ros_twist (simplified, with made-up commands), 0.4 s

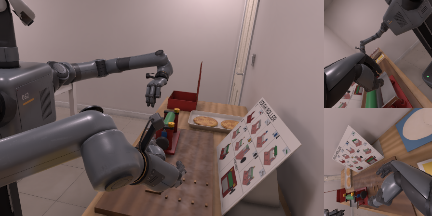R 550 -245 221, 3 99 -15, 70 -12 -71, 72, tips 17 2 123, 28 91 125, 6 91 125, -13 40 67. L 502 260 180, -4 -41 -91, 30 86 -41, 17, tips 17 -31 123, 25 -64 125, 6 -64 124, -13 -40 64. Camera 522 -720 509, 3 94 -33, 100 0 7

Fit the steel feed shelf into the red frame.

right_twist: {linear: {x: 0.000, y: 0.000, z: 0.000}, angular: {x: 0.00, y: 0.00, z: 0.00}}
right_gripper: {position: 0.073}
right_thumb: {thumb_x: 0.000, thumb_y: 0.000, thumb_z: 0.000}
right_index: {index_x: 0.000, index_y: 0.000, index_z: 0.000}
right_middle: {middle_x: 0.000, middle_y: 0.000, middle_z: 0.000}
right_ring: {ring_x: 0.000, ring_y: 0.000, ring_z: 0.000}
left_twist: {linear: {x: -0.102, y: -0.105, z: 0.094}, angular: {x: 0.12, y: 0.21, z: 0.01}}
left_gripper: {position: 0.017}
left_thumb: {thumb_x: 0.000, thumb_y: 0.002, thumb_z: 0.003}
left_index: {index_x: 0.000, index_y: 0.000, index_z: 0.000}
left_middle: {middle_x: 0.000, middle_y: 0.000, middle_z: 0.000}
left_ring: {ring_x: 0.001, ring_y: 0.000, ring_z: 0.002}
